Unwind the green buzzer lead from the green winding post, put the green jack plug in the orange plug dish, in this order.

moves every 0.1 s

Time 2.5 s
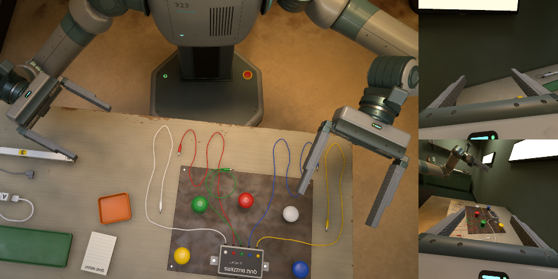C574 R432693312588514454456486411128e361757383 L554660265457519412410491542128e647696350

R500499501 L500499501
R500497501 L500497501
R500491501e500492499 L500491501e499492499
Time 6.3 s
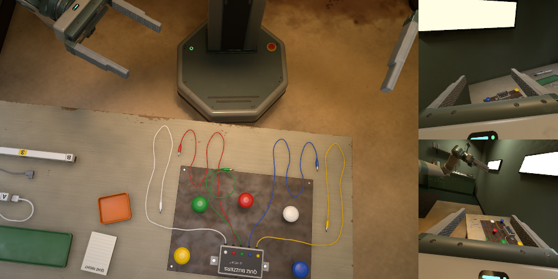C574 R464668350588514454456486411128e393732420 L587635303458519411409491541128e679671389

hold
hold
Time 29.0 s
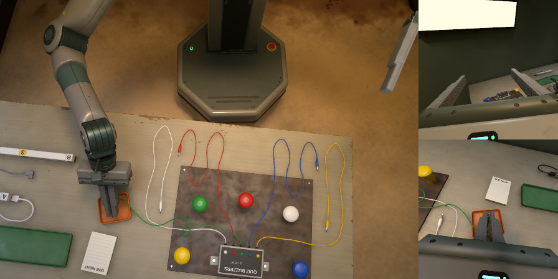C574 R429754270497577436400500505007e397718389 L587635303458519412409491541128e679671389

hold
R500504501
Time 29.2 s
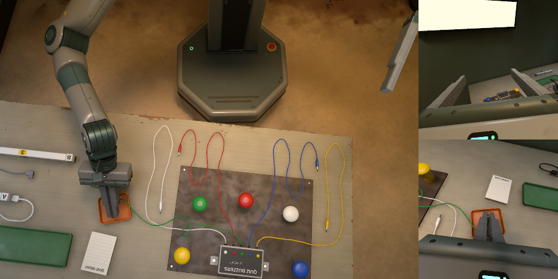C574 R429756270497577436400500505007e397719390 L587635303458519412409491541128e679671389

hold
hold
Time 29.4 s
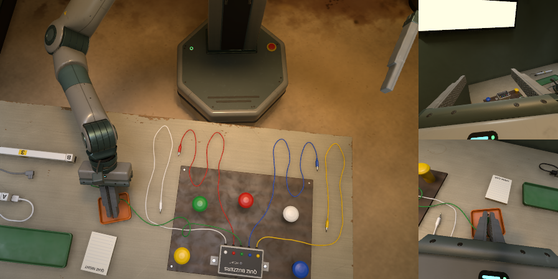C574 R429756270497577436400500505007e397719390 L587635303458519411409491541128e679671389

R500501501500500500519
R500500501
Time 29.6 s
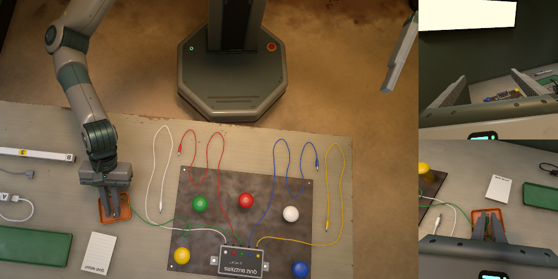C574 R429756270497577436400500505027e397719390 L587635303458519412409491541128e679671389

hold
hold
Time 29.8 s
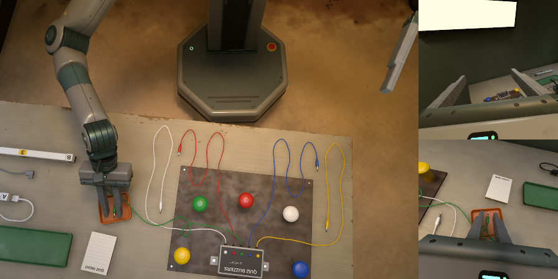C574 R429756270497577436400500505026e397719390 L587635303458519412409491541128e679671389

R500490502
R500477503
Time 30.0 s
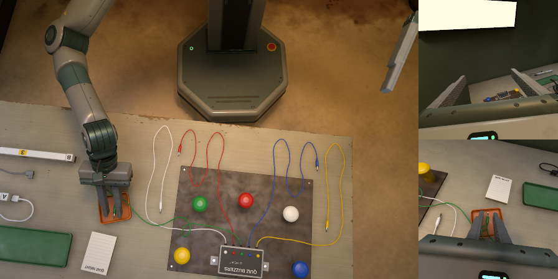C574 R429755270497577436400500505026e397719390 L587635303458519412409491541128e679671389

R500460508500500500532
R501445514
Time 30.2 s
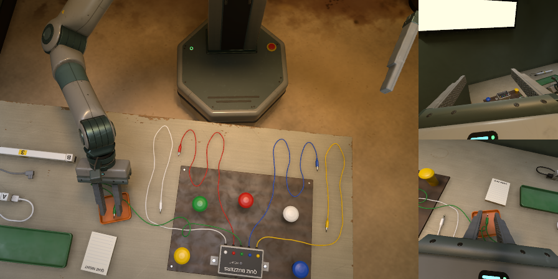C574 R429749271496576436400500505050e396717390 L587635303458519412409491541128e679671389

R501437522500500500540
R501434529500500500540
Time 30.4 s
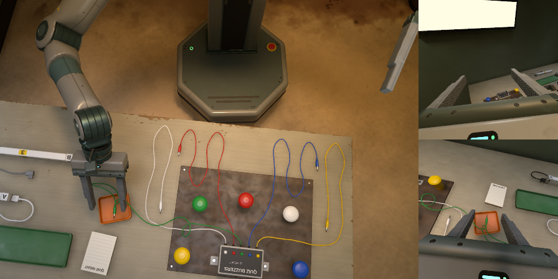C574 R429739274496576435400500506088e394714389 L587635303458519412409491541128e679671389

R501438532500499500540
R501446532500500500529
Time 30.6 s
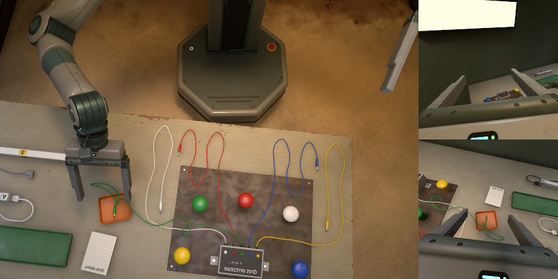C574 R429729279497576435400500505127e391710390 L587635303458519412409491541128e679671389

R501460526
R501476517501500500500
